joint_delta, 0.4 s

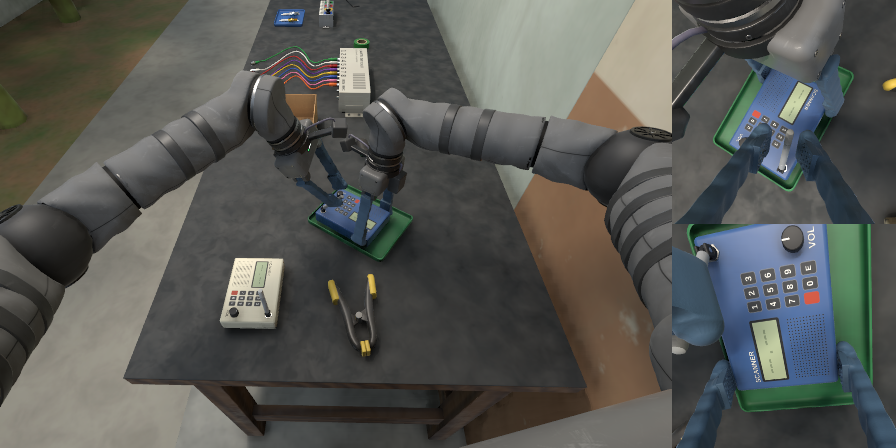R joints 74 38 -87 86 -127 98 -24, 563 -205 34, -6 6 -100, 66 -74 -9, 99. L joints 71 7 -73 68 -122 86 -90, 595 -129 112, 0 -48 -87, -86 44 -24, 26. Camera 95 -17 622, 63 -14 -77, -22 -98 0

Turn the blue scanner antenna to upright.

R500500500500500500500490 L492497499506496491512480
